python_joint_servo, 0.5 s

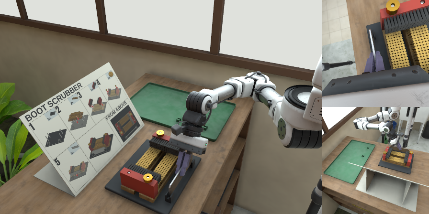R joints 58 80 -83 142 -83 69 -13, 518 186 65, -6 56 -83, 99 10 -1, 5. Torso joints 591. Base. Camera 203 733 729, 48 -68 -55, -82 -57 -2
arm.servo_j([1.015, 1.398, -1.444, 2.485, -1.445, 1.204, -0.223])
arm.gripper.move(0.005)
torso.move(0.591)
base.move(0.000, 0.000, 0.000)

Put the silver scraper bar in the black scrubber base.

arm.servo_j([1.022, 1.378, -1.488, 2.487, -1.487, 1.193, -0.237])
arm.gripper.move(0.000)
